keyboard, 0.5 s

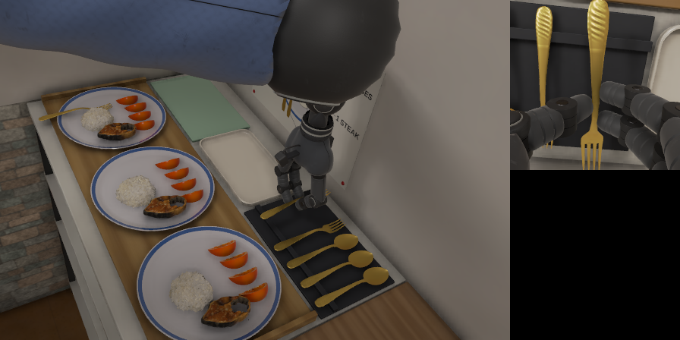R 178 706 723, 0 100 0, -54 0 84, 3, tips 0 -13 174, 15 13 176, -15 12 176. Base. Camera 771, 8 66 75, 99 -12 0

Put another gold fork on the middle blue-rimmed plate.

> a115 r16 w14 e1 x3
